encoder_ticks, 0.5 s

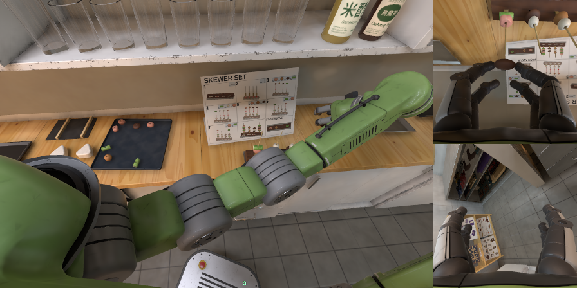R joints 47 -17 53 85 84 129 -14, 215 -616 100, -44 -61 -66, -1 74 -67, 126, tips 18 -74 147, 18 74 147, -18 74 147, -18 -74 147. L joints -45 63 13 43 104 124 102, 648 -184 232, 54 20 -81, -36 93 0, 33, tips 18 23 147, 18 -25 147, -18 -17 145, -18 18 145. Torso joints 673. Base. Head 19 52. Camera 104 22 663, 58 21 -79, 33 -94 0
2586,1859,2656,3020,3006,3520,1885,126,18,-74,147,18,74,147,-18,74,147,-18,-74,147,1535,2762,2192,2537,3231,3462,3204,33,18,23,147,18,-25,147,-18,-17,145,-18,18,145,673,0,0,2048,2270,2643

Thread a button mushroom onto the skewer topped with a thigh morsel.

2586,1859,2656,3020,3006,3520,1885,126,18,-74,147,18,74,147,-18,74,147,-18,-74,147,1478,2638,2206,2648,3115,3349,3290,18,18,18,145,18,-17,145,-18,-17,145,-18,18,145,673,0,0,2048,2271,2642
